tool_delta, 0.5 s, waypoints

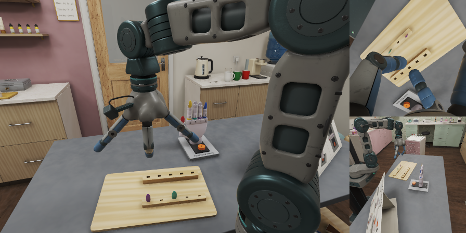R -68 270 403, 1 100 0, -17 0 99, 12, tips 0 -16 158, 124 0 138, 0 16 157, -124 0 138. Base. Camera 1322, 0 41 91, 100 0 0

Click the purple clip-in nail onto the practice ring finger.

R513482606500501504499t500500500i500500500m500499500r500500500 B500500500
